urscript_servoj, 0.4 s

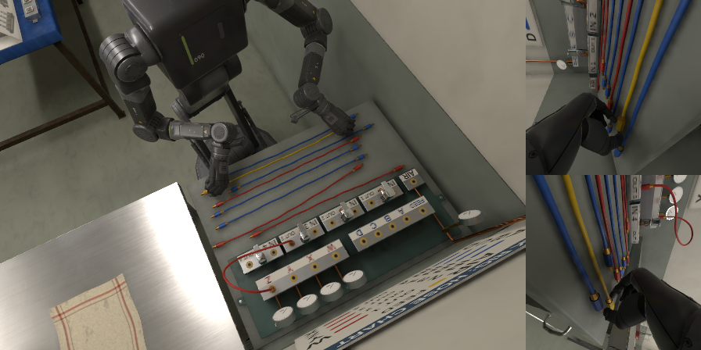R joints -7 12 -35 118 -52 -102 20, 294 -245 13, -16 -70 -69, 98 -22 0, 11, tips 15 29 124, 15 65 126, 6 44 74, -10 41 66, -21 39 60. L joints 14 41 -47 113 -18 -81 25, 420 306 14, 17 70 -70, -97 24 0, 12, tips 14 -28 124, 15 -65 125, 6 -44 74, -10 -40 66, -21 -39 60. Torso joints 391. Base. Camera 748 -270 1076, -33 18 -93, 62 79 -7
servoj([-0.1235, 0.2035, -0.6163, 2.0558, -0.9144, -1.7793, 0.3452]) # right
rq_move(227) # right
set_thumb([0.015, 0.029, 0.124]) # right
set_index([0.015, 0.065, 0.126]) # right
set_middle([0.006, 0.044, 0.074]) # right
set_ring([-0.010, 0.041, 0.066]) # right
set_little([-0.021, 0.039, 0.060]) # right
servoj([0.2416, 0.7221, -0.8289, 1.9710, -0.3201, -1.4217, 0.4355]) # left
rq_move(224) # left
set_thumb([0.014, -0.028, 0.124]) # left
set_index([0.015, -0.065, 0.125]) # left
set_middle([0.006, -0.044, 0.074]) # left
set_ring([-0.010, -0.040, 0.066]) # left
set_little([-0.021, -0.039, 0.060]) # left
set_torso([0.391])
set_base([0.000, 0.000, 0.0000])

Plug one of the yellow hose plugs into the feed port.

servoj([-0.1233, 0.2037, -0.6158, 2.0557, -0.9131, -1.7791, 0.3450]) # right
rq_move(225) # right
set_index([0.014, 0.066, 0.126]) # right
servoj([0.2560, 0.6716, -0.8745, 1.9821, -0.3578, -1.4828, 0.4400]) # left
rq_move(223) # left
set_thumb([0.017, -0.028, 0.125]) # left
set_middle([0.006, -0.043, 0.074]) # left
set_base([0.000, 0.000, 0.0005])
